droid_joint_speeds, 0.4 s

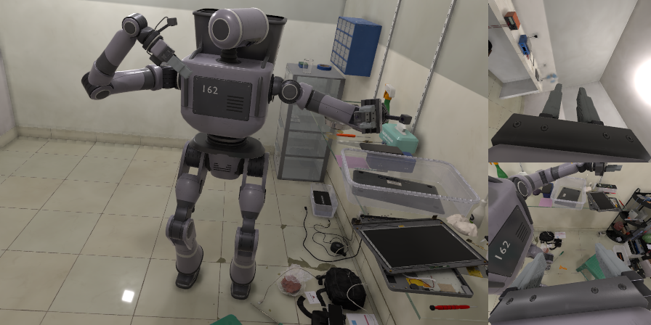R joints 86 36 -36 107 -61 89 -26, 347 -79 345, -5 79 -61, 95 23 22, 94. L joints 14 76 8 98 -49 17 25, 542 458 340, 92 -34 21, -29 -21 93, 30. Torso joints 323. Camera 1502 262 645, -89 -10 -45, -16 98 9

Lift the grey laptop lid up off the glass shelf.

[0.00, 0.00, 0.00, 0.00, 0.00, 0.00, 0.00, 0.00, 1.25, 0.09, -1.66, -0.19, 0.04, -0.87, 0.31, 0.68, 0.000]
